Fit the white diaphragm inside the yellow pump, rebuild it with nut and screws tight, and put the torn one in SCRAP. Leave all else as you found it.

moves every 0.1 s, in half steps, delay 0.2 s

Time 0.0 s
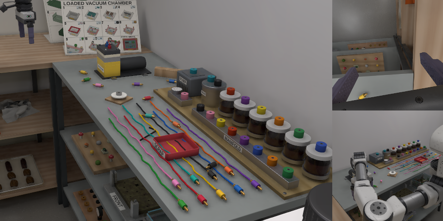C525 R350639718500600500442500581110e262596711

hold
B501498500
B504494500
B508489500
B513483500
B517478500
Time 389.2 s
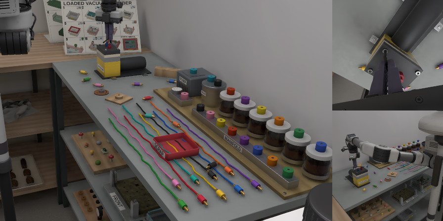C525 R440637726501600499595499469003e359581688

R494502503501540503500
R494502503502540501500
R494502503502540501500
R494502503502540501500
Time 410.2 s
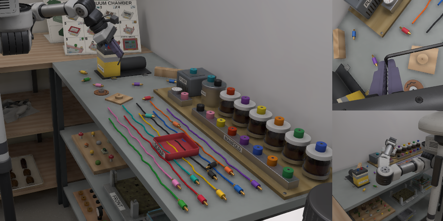C525 R461635658555583511482524404004e349605688

R544502406509506527500
R544502406507506526500
R544502406506506528500
R543502405506506528500
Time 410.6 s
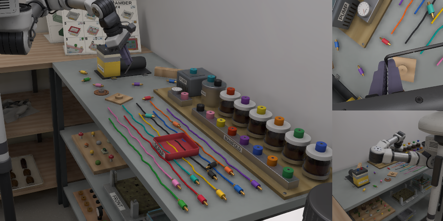C525 R472635635535593515472525407004e393585689

R543502403506508528500
R543500403506508528500
R543500405503506529500
R543502405503506529500
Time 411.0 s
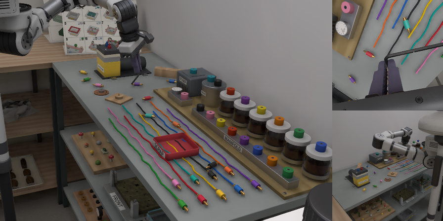C525 R480636617517597518464523410004e417578679

R542510407504508527500e603514405
R540520410504508527500
R534542425504506527500
R525564443502506526500e560530423
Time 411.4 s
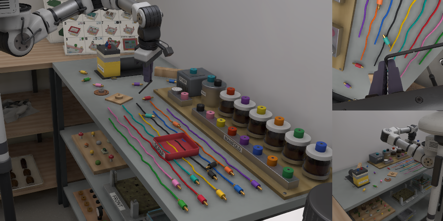C525 R490636597497598521455517413004e441578659

R510586467502508526500e541528442
R502598488502508526500
R497602496501506528500
R496594500501504525500
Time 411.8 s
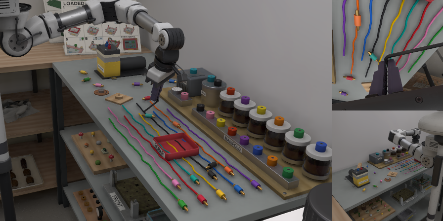C525 R495649584477594524447509415004e455584641

R495574502501502516500
R497552501
R500532500500502500500
R500520500
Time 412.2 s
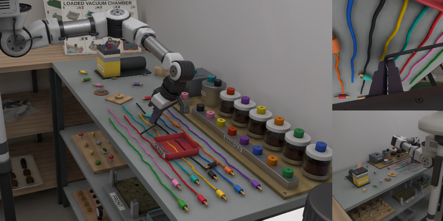C525 R494669584461589526444500417004e460597635

R500510500
hold
hold
R500502500500500500512
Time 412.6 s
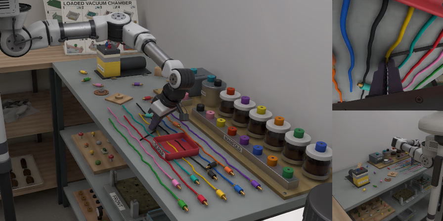C525 R494674584462589526443500418004e461600635

R500500500
hold
hold
hold
hold
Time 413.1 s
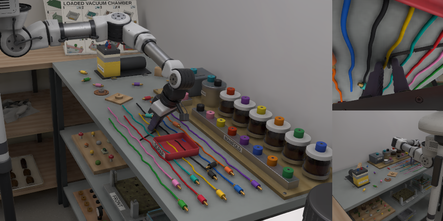C525 R494674584461588526443500418016e461600635

hold
R500486500497500496500
R501474498495500493500
R504468497489500483500
R506466497482500475500
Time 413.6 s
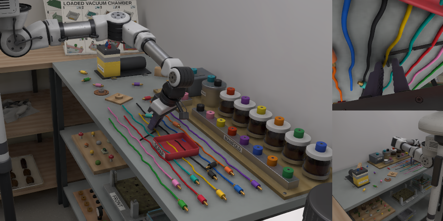C525 R494672584463590525443500418016e460599635

R508464497477500470500
R505466498478500468500
R504468502478500468500
R498470508479500471520
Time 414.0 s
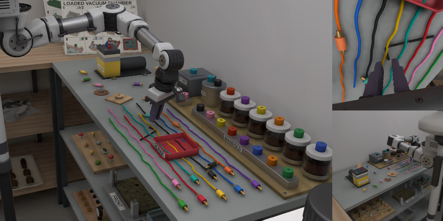C525 R496665583482598512443500418016e455593645

R485470524485500481500
R472472542493500492500
R457482561497500496500
R443494579
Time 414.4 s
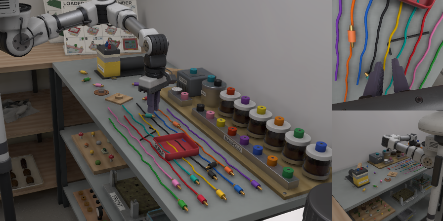C525 R494658587499600500443500418016e445590659

R437500587
R436500588
R437500587
R437500587e400504554
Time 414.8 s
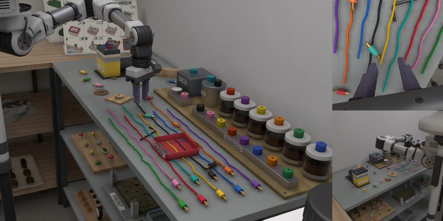C525 R481656604501600499443500418036e430587673

R437500587
R438500589
R438500589
R437500587
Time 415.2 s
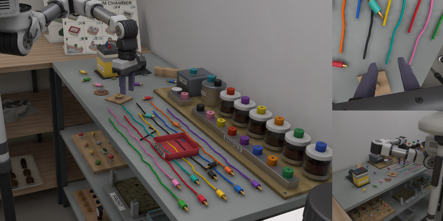C525 R468656623501600499443500418036e407588685

R437502587
R437502587
R436500588
R438502585
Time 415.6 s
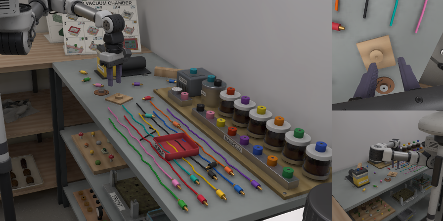C525 R454657642501600499443500418036e382588691

R448516570e417518491
R461532554e441522492
R479540532e471520496
R491538513e491518500
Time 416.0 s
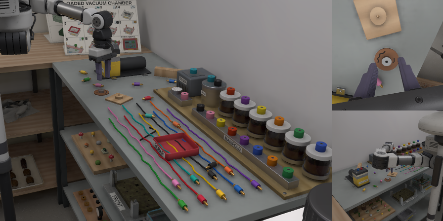C525 R442659658501600499443499418036e359590690

R498524504e499510502
R499508502502500501500e506504501
hold
hold
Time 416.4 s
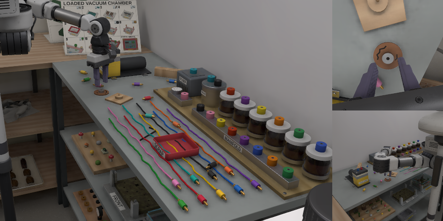C525 R440665661501600499443499418036e355594689

R501514498
R500526500
R500528500
R500526500
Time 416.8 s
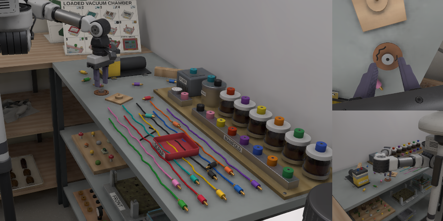C525 R440667661500600499443500418036e355595690

R500524500
R500522500
R500512500
hold
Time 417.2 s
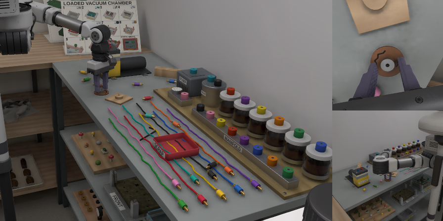C525 R439673661500600499443500418036e356598690

hold
R500500500500500500494
hold
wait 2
R500500500500500500494
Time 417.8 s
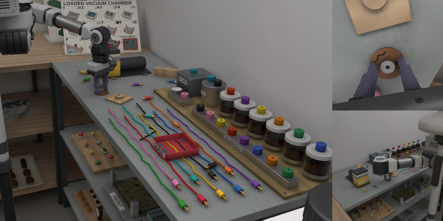C525 R440674661500600499443500418036e356599690

hold
R500500500500500500494
hold
R500500500500500500494
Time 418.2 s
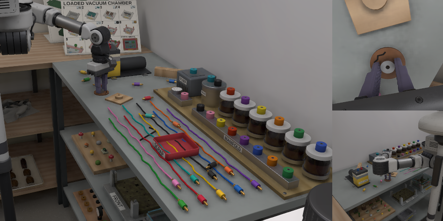C525 R440674661500600499443500418022e356599690

hold
hold
hold
R500482500
R501462498
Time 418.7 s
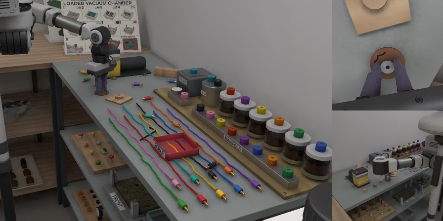C525 R440674661500600499443500418022e356599690

R505442491
R513432480
R528444458
R541466438
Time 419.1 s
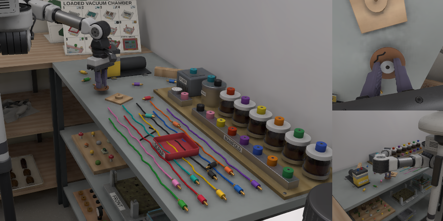C525 R440666660500600500443500418022e356594690

R550484425
R555496416
R558500411498500499500
R558500411
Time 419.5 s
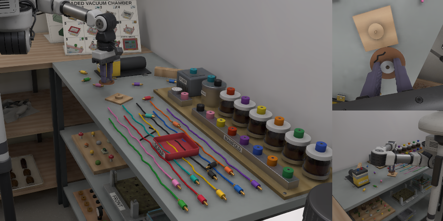C525 R448658648500600500443500418022e370589691

R557500412
R557500412
R557500412
R557500412
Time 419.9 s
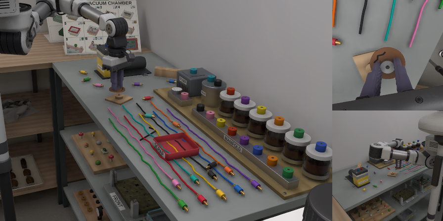C525 R460658629500600500443499418022e395588689

R557500412e602508456
R557500412
R556500410
R555500411
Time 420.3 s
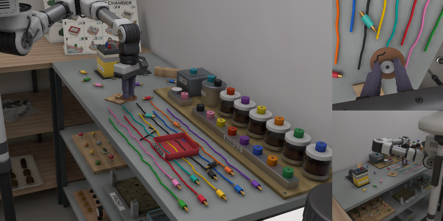C525 R473658610500600500443499418022e418588681

R557500412
R557500412
R557500412
R556500414
